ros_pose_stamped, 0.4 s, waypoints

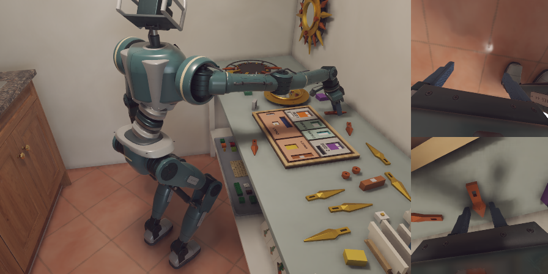R 652 -529 817, 29 -27 -92, 69 73 0, 43. L 96 375 295, -1 1 -100, 0 -100 -1, 110. Base. Camera -678 -975 1532, 58 59 -56, 69 -72 -4
right_pose: {position: {x: 0.6516, y: -0.5292, z: 0.8168}, orientation: {x: 0.362, y: 0.910, z: -0.073, w: 0.188}}
right_gripper: {position: 0.0427}
left_pose: {position: {x: 0.0957, y: 0.3749, z: 0.2948}, orientation: {x: -1.000, y: -0.001, z: 0.004, w: 0.005}}
left_gripper: {position: 0.1100}
base: {forward: 0.0000, left: 0.0000, turn_left: 0.000}

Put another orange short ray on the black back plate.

right_pose: {position: {x: 0.6516, y: -0.5292, z: 0.8167}, orientation: {x: 0.362, y: 0.910, z: -0.073, w: 0.189}}
right_gripper: {position: 0.0194}
left_pose: {position: {x: 0.0955, y: 0.3748, z: 0.2947}, orientation: {x: -1.000, y: -0.001, z: 0.004, w: 0.005}}
base: {forward: 0.0001, left: 0.0002, turn_left: 0.000}
